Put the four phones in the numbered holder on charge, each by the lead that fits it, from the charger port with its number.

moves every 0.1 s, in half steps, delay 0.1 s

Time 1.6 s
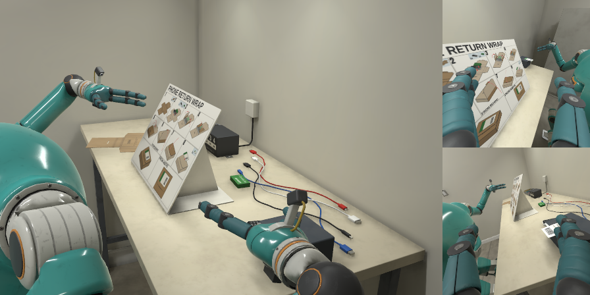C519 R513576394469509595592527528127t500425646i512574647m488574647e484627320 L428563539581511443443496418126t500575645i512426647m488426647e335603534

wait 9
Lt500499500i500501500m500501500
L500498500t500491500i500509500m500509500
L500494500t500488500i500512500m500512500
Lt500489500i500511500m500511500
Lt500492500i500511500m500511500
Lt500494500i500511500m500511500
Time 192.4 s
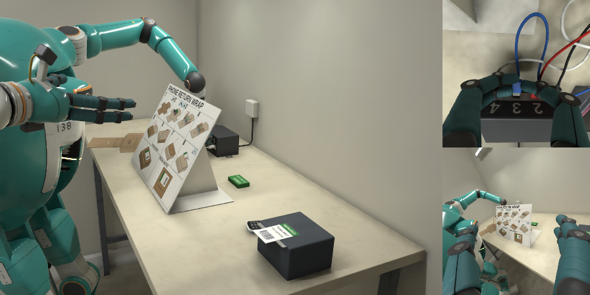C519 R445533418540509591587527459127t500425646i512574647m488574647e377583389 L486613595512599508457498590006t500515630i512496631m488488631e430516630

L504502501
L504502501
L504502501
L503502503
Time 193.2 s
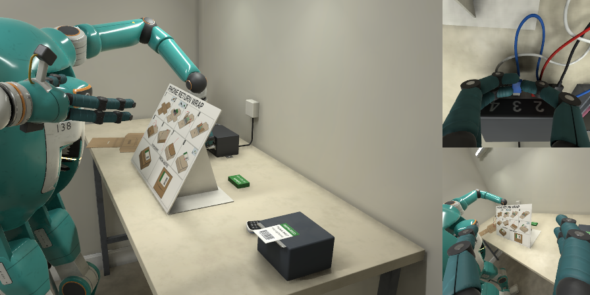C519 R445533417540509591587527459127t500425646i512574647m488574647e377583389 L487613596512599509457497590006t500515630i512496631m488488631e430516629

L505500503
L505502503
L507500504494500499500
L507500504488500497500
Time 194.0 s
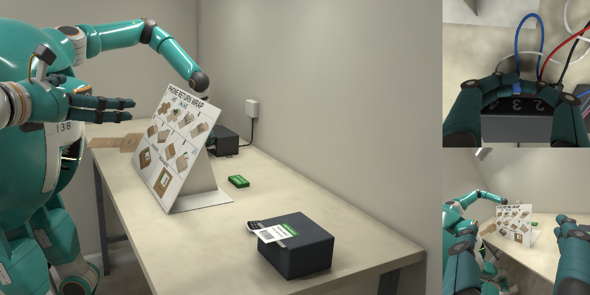C519 R445533417540509591587527459127t500425646i512574647m488574647e377583389 L487613596509599507456498590006t500515630i512496631m488488630e431516629

L517500508
L518500510
L518500510
L517500508500500500500
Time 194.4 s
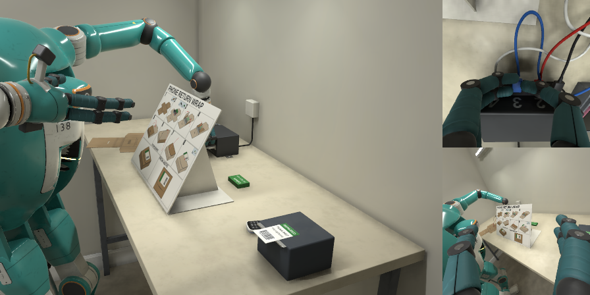C519 R445533417540509591587527459127t500425646i512574647m488574647e377583389 L489613597509599507456497590006t500515630i512496631m488488631e432517628

hold
hold
hold
L509500504
L504500501
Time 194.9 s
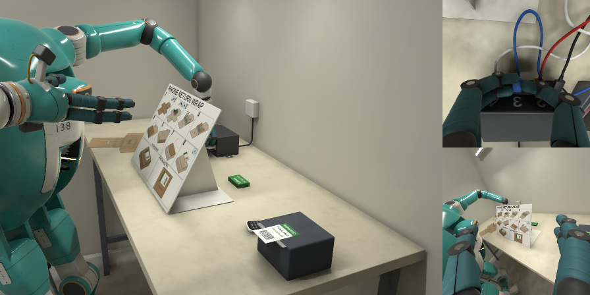C519 R445533417540509591587527459127t500425646i512574647m488574647e377583389 L489613597509599507457497590006t500515630i512496631m488488631e432517628

L500500500
L498500500t500492496
Lt500495497i500501498m500504498
Lt500499499i500493499m500499499
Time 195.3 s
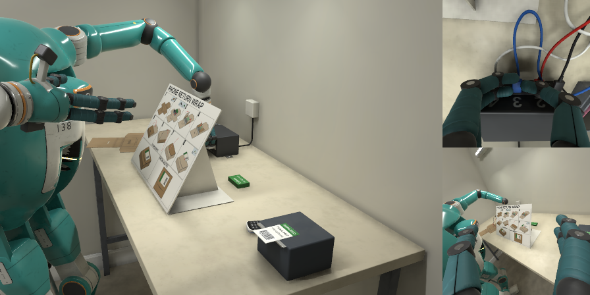C519 R445533418540509591587527459127t500425646i512574647m488574647e377583389 L489613597509599507456497590006t500515630i512496631m488488631e431517629

Lt500503500i500489499m500495500
Li500489500m500495500
Li500492501m500495501
hold
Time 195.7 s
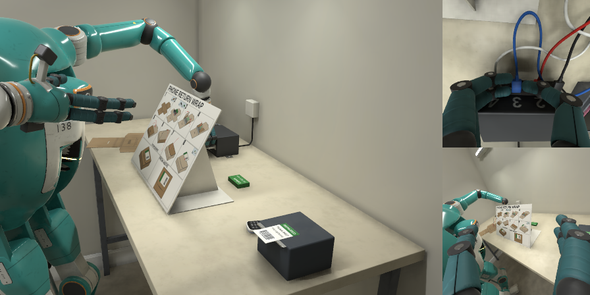C519 R445533418540509591587527459127t500425646i512574647m488574647e377583389 L488613597509599507456497590015t500517630i512485630m488484630e431517629

Li500499500m500497500
L500498500
L500486500
L500474498m500500501
L500482498m500501500
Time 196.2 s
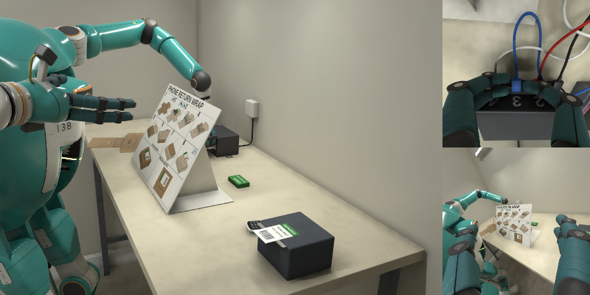C519 R445533418540509591587527459127t500425646i512574647m488574647e377583389 L488612597509599507456497590019t500518630i512483631m488482630e431516629

L500494500m500502500e492518509
L500500500e489532514
Le489532512
Le490530510
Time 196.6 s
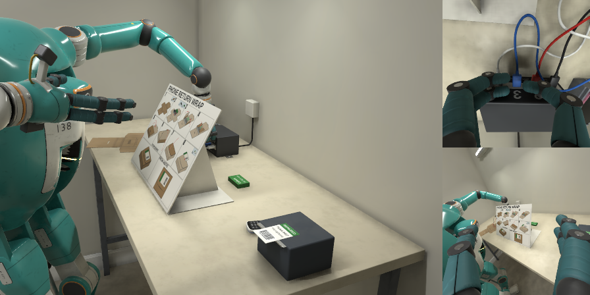C519 R445533417540509591587527459127t500425646i512574647m488574647e377583389 L488609596509599507456497590018t500518630i512483631m488483631e429519631

Le488530510
Le490534508
Le490534508
Le490534506
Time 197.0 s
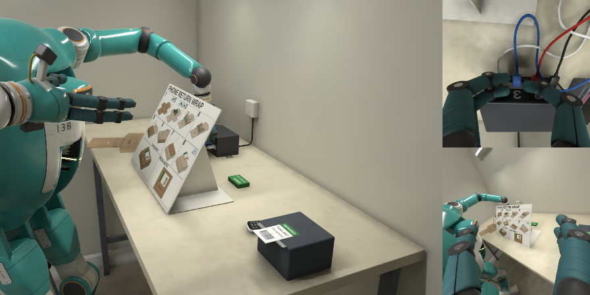C519 R445533418540509591587527459127t500425646i512574647m488574647e377583389 L488609596509599507456497590018t500518630i512483631m488483631e427526633

Le489536506
Le489538506
L500502500e489540504
Le489542502
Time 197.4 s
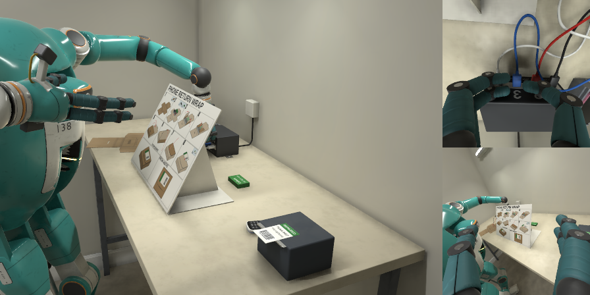C519 R445533418540509591587527459127t500425646i512574647m488574647e377583389 L488609596509599507456497590018t500518630i512483631m488483631e424534634

Le488544499
Le488548497
Le489550496
L502500502e489554494
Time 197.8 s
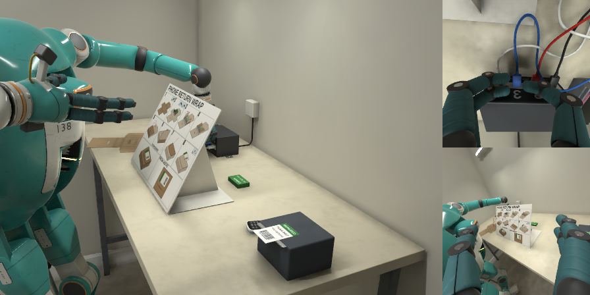C519 R445532418540509591587527459127t500425646i512574647m488574647e377583389 L488609596509599507456497590018t500518630i512483631m488483631e422543634

L502500502500498498500e488554489
Le489554485
L500496500t500504500i500496500m500495500e491550484
L491482496t500513501i500487500m500486500e493526494
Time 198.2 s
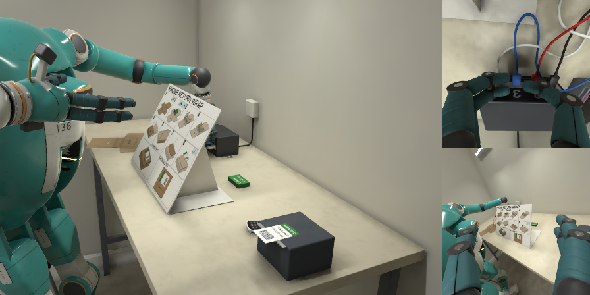C519 R445532418540509591587527459127t500425646i512574647m488574647e377583389 L488609596509599507456498590018t500518630i512483631m488483631e419555632

L480462496t500517504i500480508m500474507e490496508
L469448512503498495500t500518511i500478515m500476514
L459440536505496487500t500515513m500486512
L452440559506494481500m500497507
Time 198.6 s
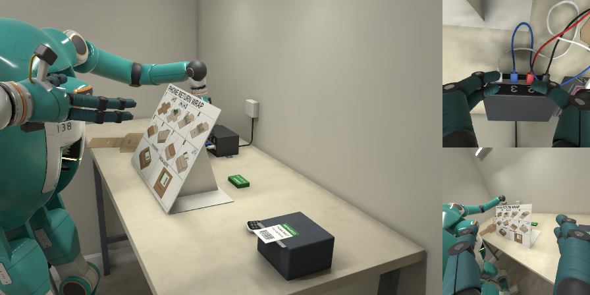C519 R445533417540509591587527459127t500425646i512574647m488574647e377583389 L484602597511599508455497589056t500535635i512464639m488460639e416556633

L449440573509494477500
L448446571511494476500e400442544
L446454560511494478500e401466530
L441458557513494478500e396498518
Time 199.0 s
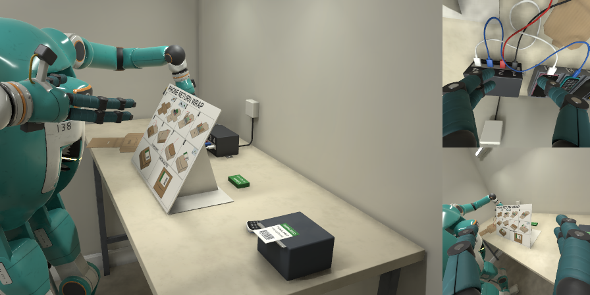C519 R445533418540509591587527459127t500425646i512574647m488574647e377583389 L474589611528595516451500587070t500544645i512457646m488457646e396543645

L430456561516494473500e378528506
Re500498500 L418458566518492471500e363548491
L421460565518492473500
L431466555517492477500e383526475
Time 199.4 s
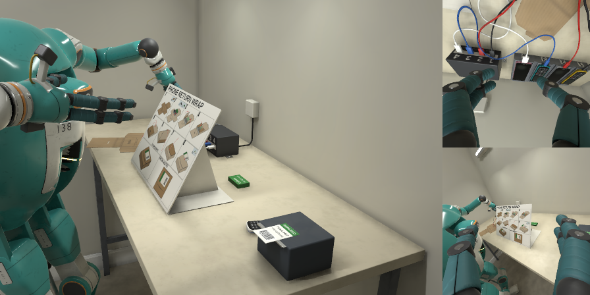C519 R445533418540509591587527459127t500425646i512574647m488574647e378583389 L459579624545585526448501585070t500544644i512457646m488457646e370547646

L453476539514492485500e410458491
L475486523508496491500e440390505
L487492514505498495500e463354508
L493496505e485358503
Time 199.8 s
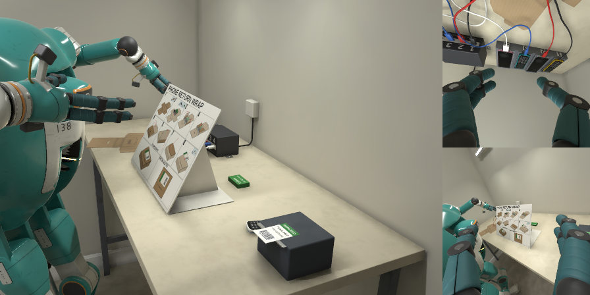C519 R445533418540509591587527459127t500425646i512574647m488574647e377583389 L448573634554576536444500583070t500544644i512457646m488457646e349539644

L496500499e498414500
Le500472498
hold
L500502500
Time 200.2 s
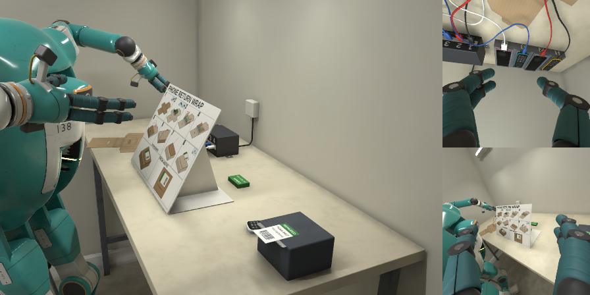C519 R445533417540509591587527459127t500425646i512574647m488574647e378583389 L447573634555575537444500583070t500544644i512457646m488457646e347519644

hold
hold
hold
hold
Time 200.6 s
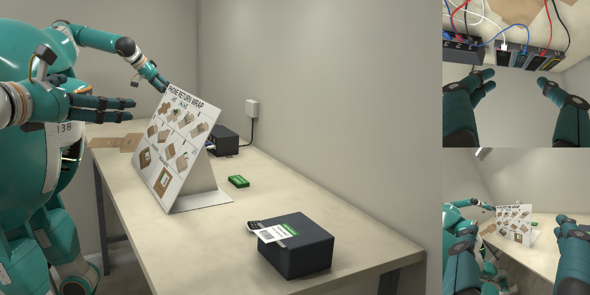C519 R445533418540509591587527459127t500425646i512574647m488574647e378583389 L447573634555575537444500583070t500544644i512457646m488457646e348519644

hold
hold
hold
hold
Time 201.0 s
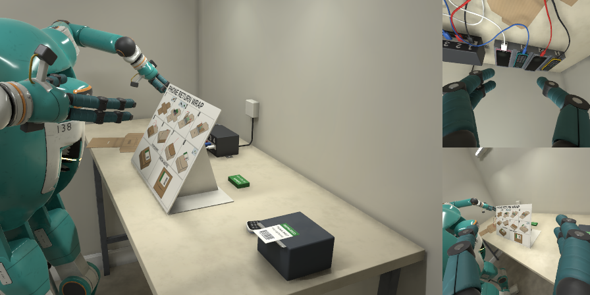C519 R445533418540509591587527459127t500425646i512574647m488574647e378583389 L447573634554575537444500583070t500544644i512457646m488457646e348519644

hold
hold
hold
hold
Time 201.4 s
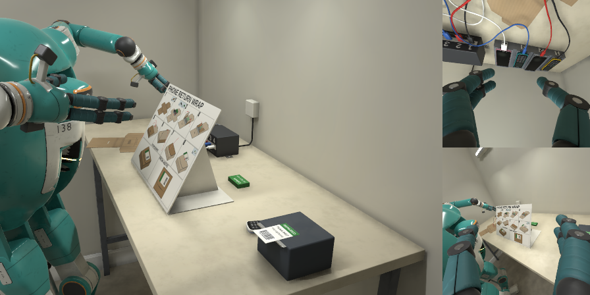C519 R445533418540509591587527459127t500425646i512574647m488574647e378583389 L447573634554575537444500583070t500544644i512457646m488457646e348519644

done
